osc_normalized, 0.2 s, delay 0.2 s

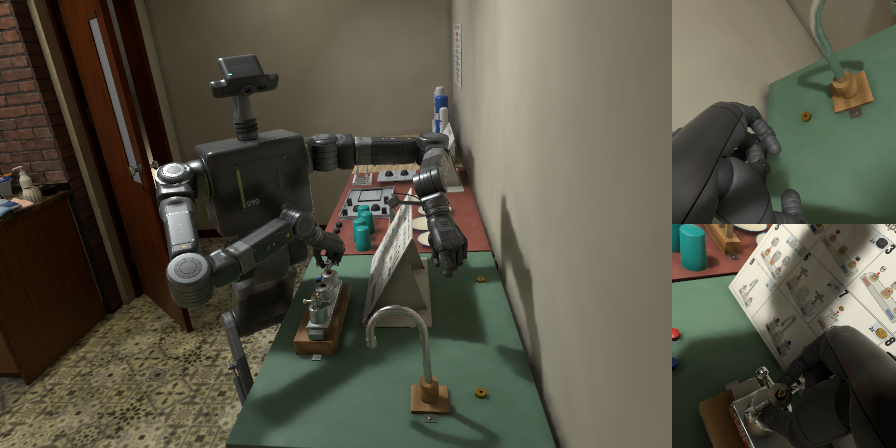R 158 124 148, -30 0 -95, -2 100 0, 7, tips 15 32 124, 15 64 125, 7 45 63, -10 43 56, -22 42 51. L 496 271 202, 0 0 -100, -95 31 0, 23, tips 17 -21 106, 17 -73 108, 6 -44 74, -10 -41 66, -21 -39 60. Base. Camera 1287 -370 747, -84 40 -36, 46 88 -11

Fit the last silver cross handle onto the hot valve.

[-0.001, 0.005, -0.005, 0.000, 0.000, 0.000, 1.00, 0.000, 0.000, 0.000, 0.000, 0.000, 0.000, 0.000, 0.000, 0.000, 0.000, 0.000, 0.000, 0.000, 0.000, 0.000, 0.000, 0.000, 0.000, 0.000, 0.000, 0.000, 0.52, 0.000, 0.000, 0.000, 0.000, 0.000, 0.000, 0.000, 0.000, 0.000, 0.000, 0.000, 0.000, 0.000, 0.000, 0.000, 0.000, 0.000, 0.000]
